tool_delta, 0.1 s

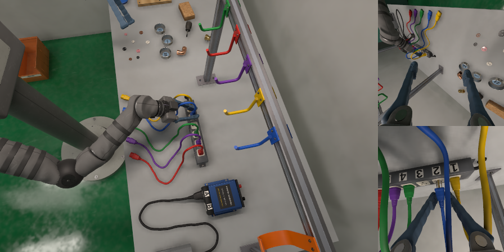R 50 826 359, 80 57 16, -20 0 98, 21. L -237 678 703, 47 71 -53, -4 61 79, 124. Camera 910, 3 94 34, 100 -3 0

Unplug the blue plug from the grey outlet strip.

R505500500500501500480 L500500500
